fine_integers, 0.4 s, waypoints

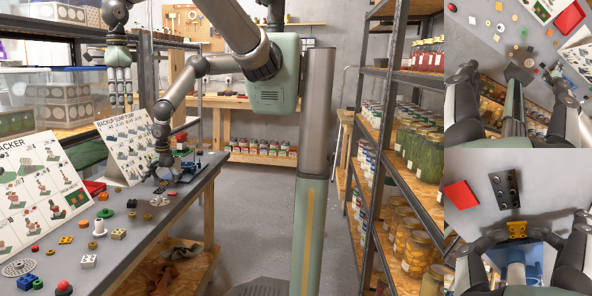R 466 99 15, 3 -15 -99, 99 -13 5, 26, tips 0 -23 128, 23 94 136, 0 20 130, -23 96 135. L 464 388 397, 0 -1 -100, 54 -84 0, 126, tips 0 76 145, 23 -74 147, 0 -74 147, -23 -74 147. Base. Camera -94 1280 502, 25 -93 -25, -96 -26 1
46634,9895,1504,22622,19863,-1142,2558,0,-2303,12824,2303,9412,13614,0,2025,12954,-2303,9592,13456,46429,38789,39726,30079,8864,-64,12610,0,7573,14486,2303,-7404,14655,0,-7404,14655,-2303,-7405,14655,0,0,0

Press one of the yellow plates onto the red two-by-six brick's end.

46840,9003,8793,24819,17164,-1361,1020,0,-1669,12649,2303,8696,14064,0,1321,12771,-2303,9162,13807,46416,38792,39736,30092,8867,-53,12610,0,7574,14486,2303,-7404,14655,0,-7405,14655,-2303,-7405,14655,-3,-12,2
